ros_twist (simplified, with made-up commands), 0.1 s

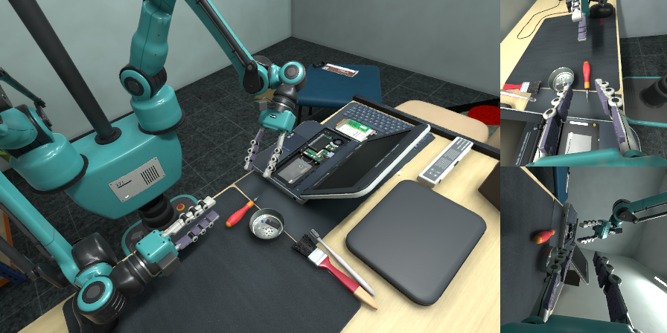R 511 64 122, -12 99 -6, 1 6 100, 42. L 481 248 109, 21 -75 -63, -97 -26 -2, 47. Camera 876 -50 620, -58 40 -71, 65 75 -11

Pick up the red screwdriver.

right_twist: {linear: {x: 0.000, y: 0.000, z: 0.000}, angular: {x: 0.00, y: 0.00, z: 0.00}}
right_gripper: {position: 0.042}
left_twist: {linear: {x: 0.018, y: -0.026, z: -0.061}, angular: {x: -0.13, y: 0.00, z: -0.22}}
left_gripper: {position: 0.044}
